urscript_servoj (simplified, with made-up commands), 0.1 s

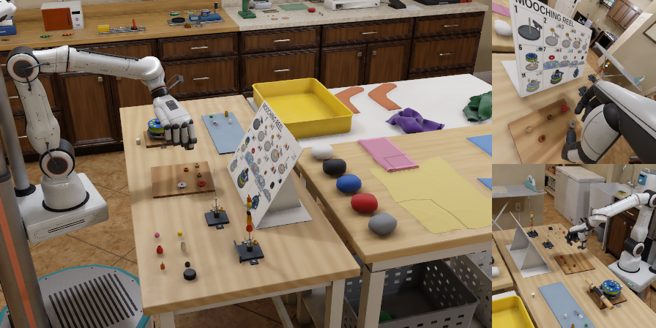R joints 14 -13 119 -59 76 60, 453 -215 132, 0 1 -100, 14 -99 -1, 25, tips 23 34 155, 24 98 156, 9 62 105, -14 57 94, -31 56 84. Torso joints 383. Base. Camera -246 -1810 999, 46 75 -48, 85 -53 -2
servoj([0.2488, -0.2286, 2.0691, -1.0238, 1.3245, 1.0450])
rq_move(209)
set_thumb([0.023, 0.034, 0.155])
set_index([0.024, 0.098, 0.156])
set_middle([0.009, 0.062, 0.105])
set_ring([-0.014, 0.057, 0.094])
set_little([-0.031, 0.056, 0.084])
set_torso([0.383])
set_base([0.000, 0.000, 0.0000])

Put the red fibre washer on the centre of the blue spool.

servoj([0.3484, -0.1552, 2.0747, -1.0030, 1.1627, 1.0739])
rq_move(210)
set_thumb([0.023, 0.035, 0.154])
set_index([0.023, 0.098, 0.156])
set_middle([0.010, 0.062, 0.105])
set_ring([-0.014, 0.057, 0.095])
set_little([-0.030, 0.056, 0.084])
set_base([0.000, 0.000, -0.0001])
